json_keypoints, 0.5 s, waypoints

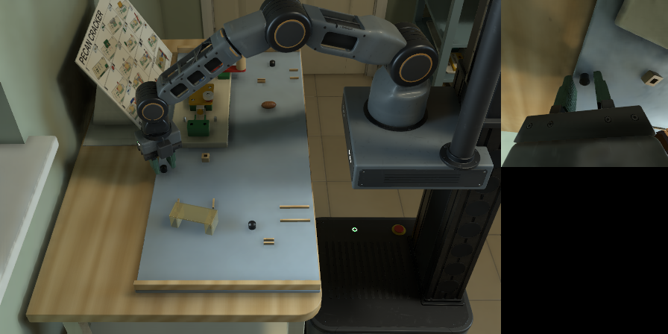R 635 128 38, 0 0 -100, -86 -51 0, 31. Base. Camera 375 1151 1025, 3 -71 -70, -100 -2 -2
{"arm": {"points": [635.5, 127.7, 158.4, 657.0, 140.6, 38.3, 613.4, 114.7, 38.4]}, "base": [0.0, 0.0, 0.000]}

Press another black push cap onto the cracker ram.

{"arm": {"points": [635.2, 127.6, 147.2, 643.7, 132.7, 27.2, 626.5, 122.4, 27.2]}}
